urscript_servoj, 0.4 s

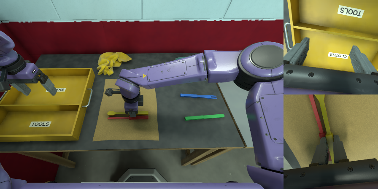R joints 108 10 68 101 82 81 -29, 407 40 33, 0 0 -100, 100 1 0, 17. L joints 154 -14 -36 111 49 -68 -28, 432 397 158, 0 0 -100, 0 100 0, 94. Torso joints 662. Base. Head 0 54. Camera 123 0 568, 58 0 -81, 0 -100 0
servoj([1.8872, 0.1761, 1.1789, 1.7660, 1.4269, 1.4192, -0.5059]) # right
rq_move(209) # right
servoj([2.6893, -0.2451, -0.6203, 1.9455, 0.8602, -1.1853, -0.4861]) # left
rq_move(0) # left
set_torso([0.662])
set_base([0.000, 0.000, 0.0000])
set_head([-0.0003, 0.9507])

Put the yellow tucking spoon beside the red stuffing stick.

servoj([1.8762, 0.1718, 1.1724, 1.7627, 1.4198, 1.4096, -0.4992]) # right
rq_move(168) # right
set_base([0.000, 0.000, 0.0001])
set_head([-0.0031, 0.9489])
